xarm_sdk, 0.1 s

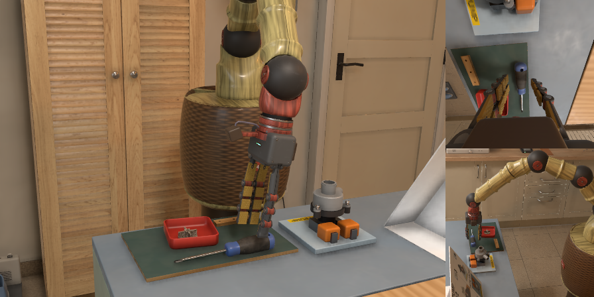R 714 -219 71, 1 -17 -99, 100 6 0, 54. Base. Camera 1519 -568 445, -91 32 -26, 32 95 2
arm.set_servo_cartesian([713.9, -219.1, 71.0, -179.8, 9.6, 93.2])
arm.set_gripper_position(350)
base.move(0.0, 0.0, 0.0)

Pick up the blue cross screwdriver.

arm.set_servo_cartesian([717.6, -214.7, 49.7, -179.8, 9.6, 92.7])
base.move(0.2, -0.2, 0.0)
